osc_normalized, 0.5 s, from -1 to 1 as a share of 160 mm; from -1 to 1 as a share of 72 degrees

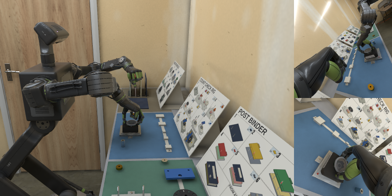R 437 -53 60, -1 -3 -100, 100 0 -1, 53, tips 16 8 124, 24 75 125, 6 77 125, -10 42 57, -22 42 52. L 456 186 193, 22 -46 -86, -37 78 -51, 0, tips 21 -44 80, 18 -45 124, 6 -43 75, -10 -40 66, -22 -39 60. Base. Camera 446 -1166 565, 6 95 -32, 100 -6 1

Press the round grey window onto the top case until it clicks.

[-0.001, 0.001, -0.010, 0.000, 0.000, 0.000, -0.15, -0.003, -0.060, 0.005, 0.001, 0.034, -0.001, 0.000, 0.025, 0.002, 0.000, 0.000, 0.000, 0.000, 0.000, 0.000, 0.000, 0.000, 0.000, 0.000, 0.000, 0.000, 1.00, 0.000, 0.000, 0.000, 0.000, 0.000, 0.000, 0.000, 0.000, 0.000, 0.000, 0.000, 0.000, 0.000, 0.000, 0.000, 0.000, 0.000, 0.000]
